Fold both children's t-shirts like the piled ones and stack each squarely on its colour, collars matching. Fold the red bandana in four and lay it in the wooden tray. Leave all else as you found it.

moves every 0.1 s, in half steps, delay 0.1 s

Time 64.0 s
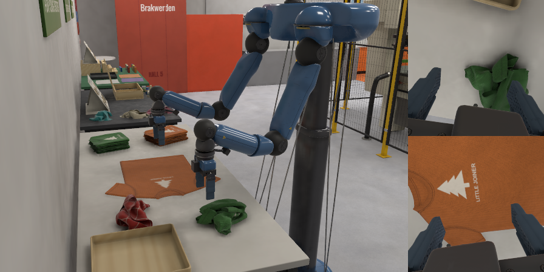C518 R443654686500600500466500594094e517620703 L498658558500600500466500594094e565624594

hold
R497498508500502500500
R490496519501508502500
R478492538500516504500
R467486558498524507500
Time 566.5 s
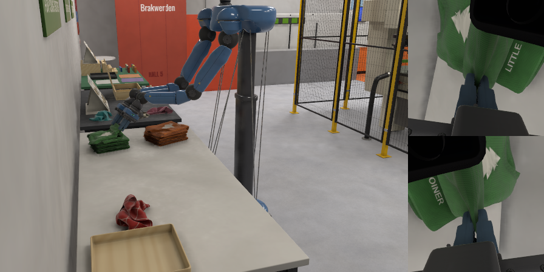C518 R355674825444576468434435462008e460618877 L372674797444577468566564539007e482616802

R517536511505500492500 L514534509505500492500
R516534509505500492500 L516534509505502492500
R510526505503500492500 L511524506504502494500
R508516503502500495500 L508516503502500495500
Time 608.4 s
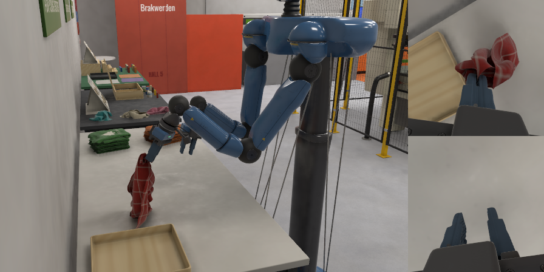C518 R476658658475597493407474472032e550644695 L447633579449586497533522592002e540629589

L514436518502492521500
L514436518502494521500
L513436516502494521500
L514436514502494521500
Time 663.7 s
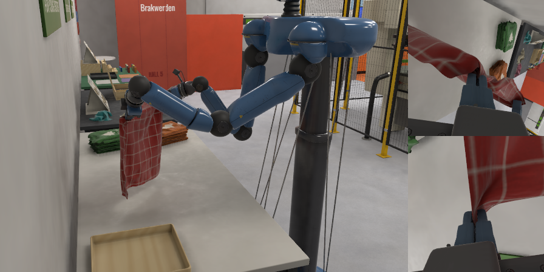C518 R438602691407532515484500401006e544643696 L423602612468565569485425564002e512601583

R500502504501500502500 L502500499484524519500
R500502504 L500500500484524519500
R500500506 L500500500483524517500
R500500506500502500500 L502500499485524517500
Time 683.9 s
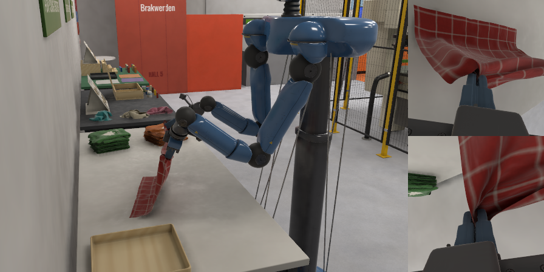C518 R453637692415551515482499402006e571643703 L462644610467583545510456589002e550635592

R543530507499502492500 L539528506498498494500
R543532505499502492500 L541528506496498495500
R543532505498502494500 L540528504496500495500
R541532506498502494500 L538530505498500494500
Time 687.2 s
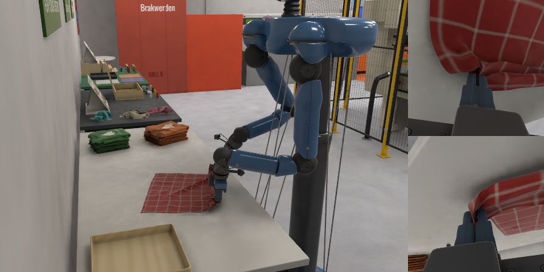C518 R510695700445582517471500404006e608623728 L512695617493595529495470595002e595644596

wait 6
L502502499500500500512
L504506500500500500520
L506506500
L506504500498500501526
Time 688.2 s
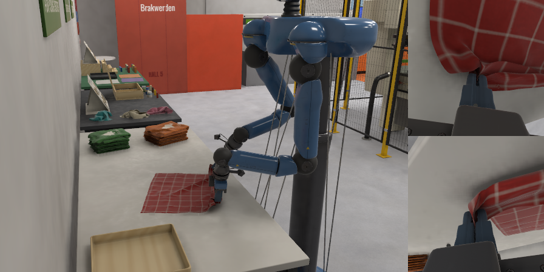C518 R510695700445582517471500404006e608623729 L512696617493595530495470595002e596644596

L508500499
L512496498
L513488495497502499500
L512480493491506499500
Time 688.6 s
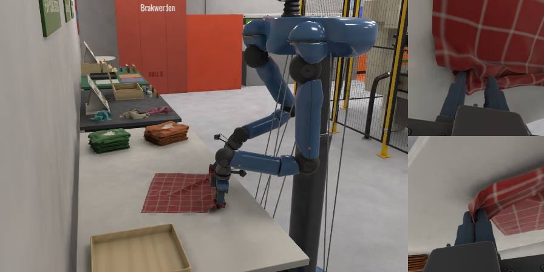C518 R510695700445582517471500404006e608623729 L514696617493596529495471596028e598644596

L517470489484512498500
L522460485480518497500
L524458484480524497503
L521460483484526498500
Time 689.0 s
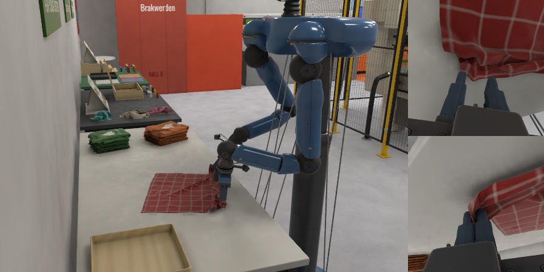C518 R510695700445582517471500404006e608623729 L518690615496598519503481598028e599644595

L520464484486528497500
L515468483489526498500
L510476487490520497500
L505486492493514498500
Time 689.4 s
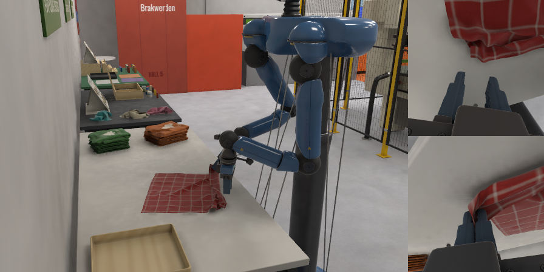C518 R510695700445582517471500404006e608623729 L522682611500600508523492597031e598644595

L501494497496508500500
hold
hold
hold
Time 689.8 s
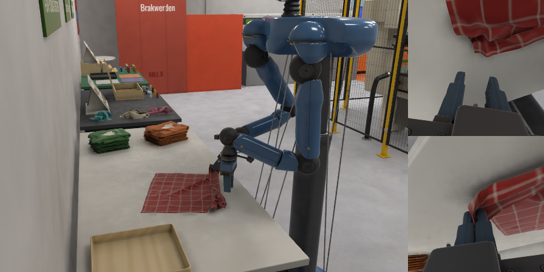C518 R510695700445582517471500404006e608623729 L523680610501600505529495595031e598644595

L498502501500504500500
L497504503498510501497
L497506508497520503500
L495510510497528503500
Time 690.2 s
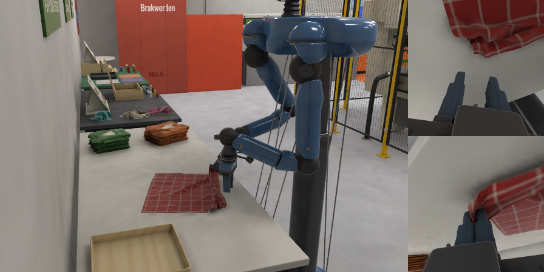C518 R510695700445582517471500404006e608623729 L522681611501600504535496594031e597644595

L495512510497534503500
L494512511495534504500
L495512510495534504500
L495512508495536504500
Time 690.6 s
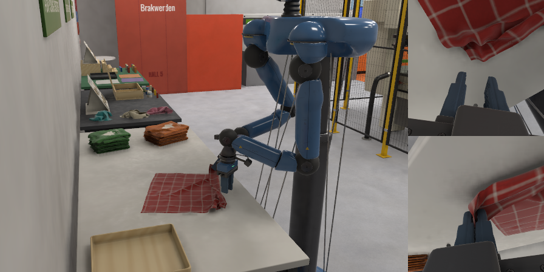C518 R510695700445582517471500404006e608623729 L521683613499600500557500582028e597644594

L495514508495534504500
L495514508495534504497
L496512506495534504500
L497512503497534503500
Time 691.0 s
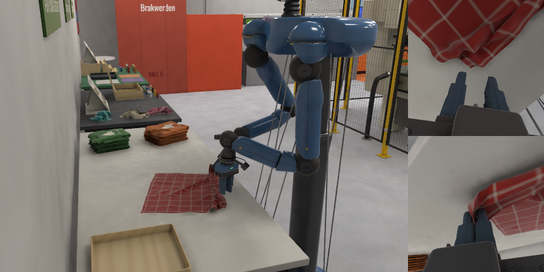C518 R510695700445582517471500404006e608623729 L520686615496600497577505564028e597644594

L497512503499536503500
L499512503498536501500
L499512503498534501500
L499514503500534500500
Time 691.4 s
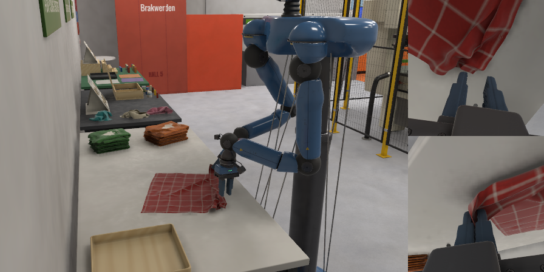C518 R510695700445582517471500404006e608623729 L519689615494600497591507541025e598644593

L499514503501536502500
L501512502501536502500
L501512502500534500500
L501512502500530500500
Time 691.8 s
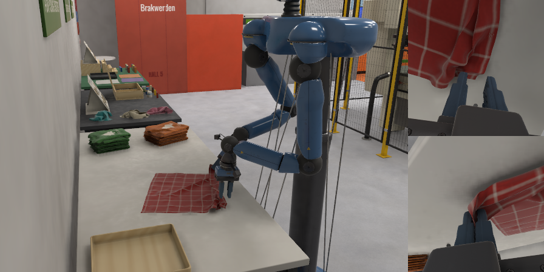C518 R510695700445582517471500404006e608623729 L519692616492600499599508515025e599643593

L499508503500522500500
L500504500500514500500
hold
L500500500500502500500
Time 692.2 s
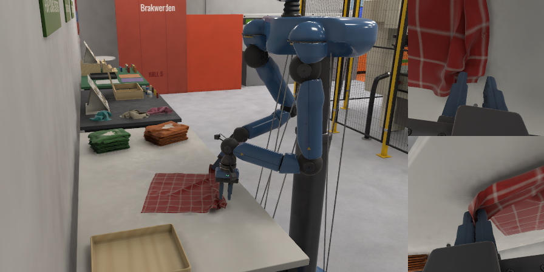C518 R510695700445582517471500404006e608623729 L519694616492600500600508500025e600643593

hold
hold
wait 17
L500510500
L500520500
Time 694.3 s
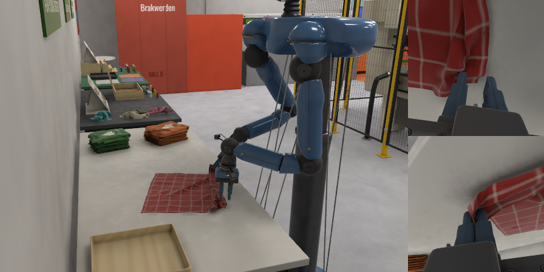C518 R510695700445582517471500404006e608623729 L519694616492600500600508500025e600643593

L501522502
L501522502501500502500
L500522500
L500520500
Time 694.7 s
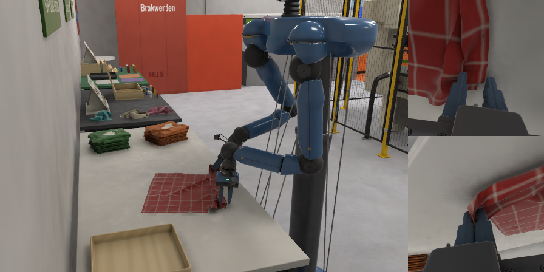C518 R510695700445582517471500404006e608623729 L519699616492600500600508500025e600643593

L498512501
hold
hold
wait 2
L500500500
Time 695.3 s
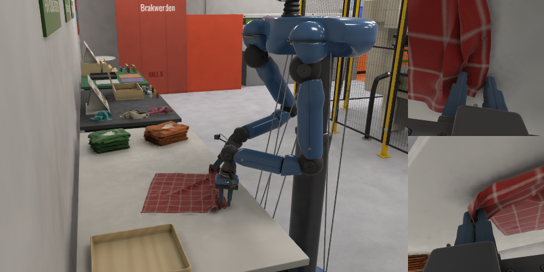C518 R510695700445582517471500404006e608623729 L519701616492600500600508500025e600643593

L500502500
L500504500
L500504500
L500504500
L500504500
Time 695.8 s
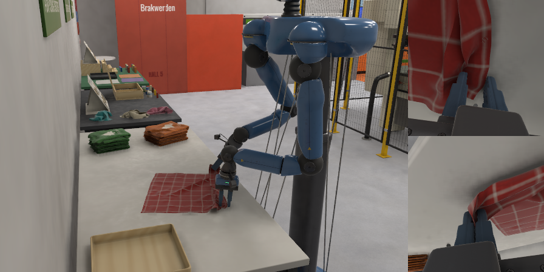C518 R510695700445582517471500404006e608623729 L519702616492600500600508500025e600643593

hold
L500502500500500500497
L498504501
L497504499500500500493
L497504499
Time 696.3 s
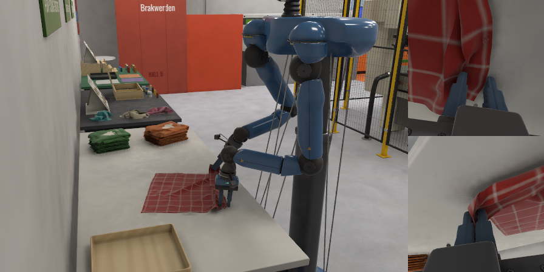C518 R510695700445582517471500404006e608623729 L519702617492600500600508500025e600643593

L496502500500500500490
L496502500
L496504500500500500492
L492504501500500500492
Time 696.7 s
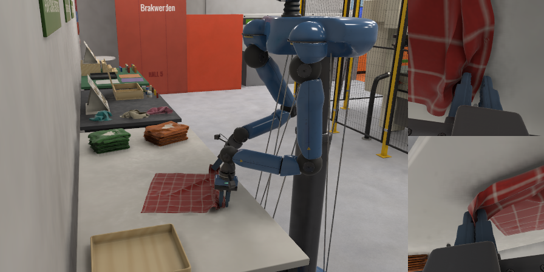C518 R510695700445582517471500404006e608623729 L518702617492600501600508500009e599644593

L487502501500500500495
L489502500
hold
L500504500
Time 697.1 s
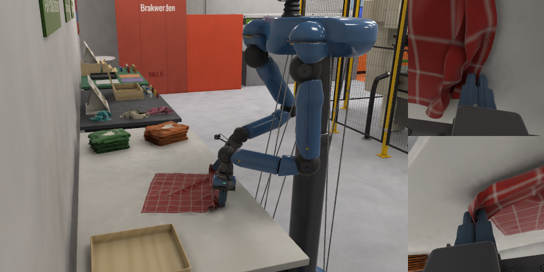C518 R510695700445582517471500404006e608623729 L516703617492600501600508500000e597644594

hold
hold
L502494499499496498500
L506488498499488496500
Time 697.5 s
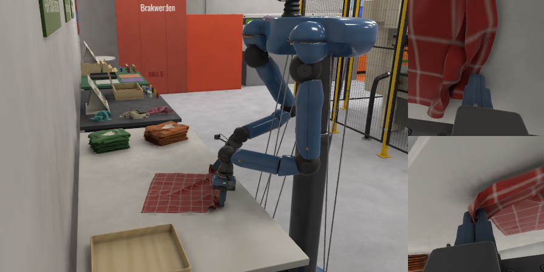C518 R510695700445582517471500404006e608623729 L516702617492600501600508500000e597644594

L506484500498478494500
L506482500500470494500
L506482498500464496500
L505486496501462497514
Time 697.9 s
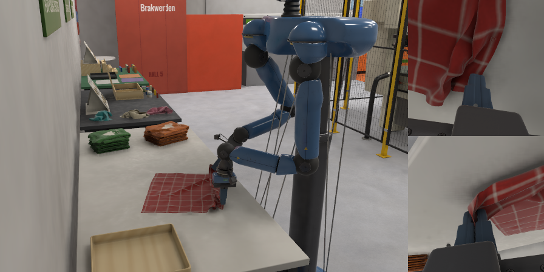C518 R510695700445582517471500404006e608623729 L517699616496600499598505519000e596644594

L505490496502462499500
L506494498499462498500
L504494499499462498500
L501494497502462499500
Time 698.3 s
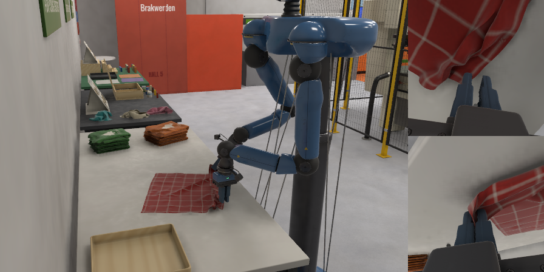C518 R510695700445582517471500404006e608623729 L518697616497600498589503546014e596644594

L501496497501462497500
L504498499501462497503
L502498499500462500500
L499500498500462500503
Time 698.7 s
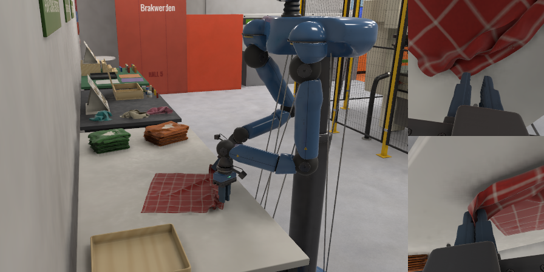C518 R510695700445582517471500404006e608623729 L519696615499600498571502570017e596644594

L500500500502462499500
L500502500502462499500
L497502499500462500500
L497504499500462500504
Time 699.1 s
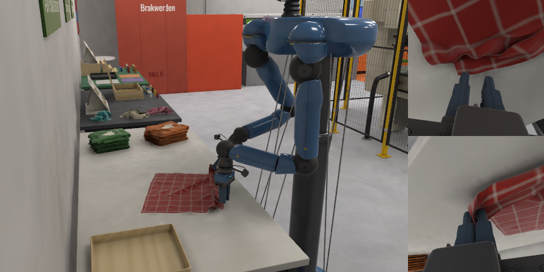C518 R510695700445582517471500404006e608623729 L519696615500600499548501588020e596644594

L498504501500462500500
L496504501500462500500
L496506500502464499500
L496506500502468499503
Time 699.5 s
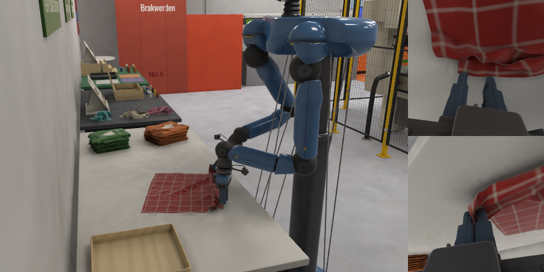C518 R510695700445582517471500404006e608623729 L518697615500600499521501598024e595644595

L498506501500476500500
L500504500500484500500
L500502500500492500500
hold
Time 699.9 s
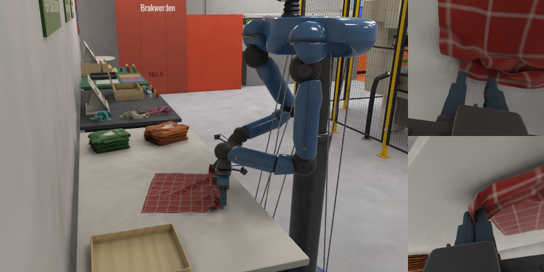C518 R510695700445582517471500404006e608623729 L517699615500600500504500600027e594644595

hold
hold
L500504500
L498510501
L498512501
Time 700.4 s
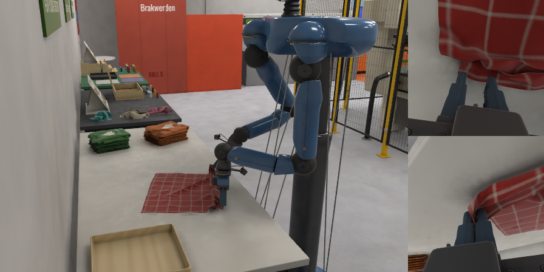C518 R510695700445582517471500404006e608623729 L517699615500600499504501600027e594644595

L498512501503500501500
L499508503
hold
hold
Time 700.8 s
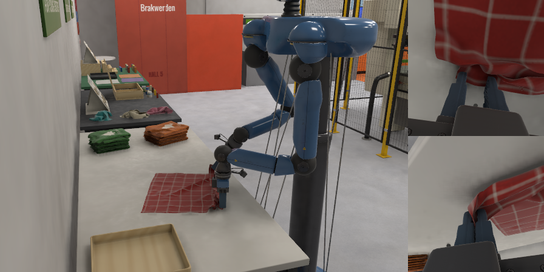C518 R510695700445582517471500404006e608623729 L517702616500600501504499600027e594644595

hold
L500500500
L500502500
L500504500
L500506500
L500506500
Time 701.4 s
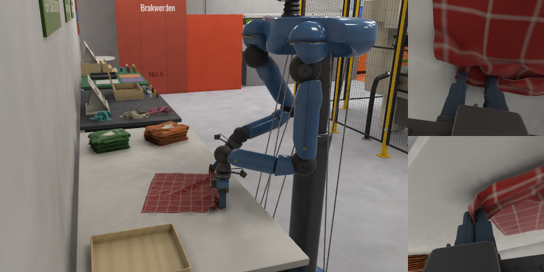C518 R510695700445582517471500404006e608623729 L517702616500600501504499600027e594644595

L500504500
L502506499
hold
L502504499499500498495
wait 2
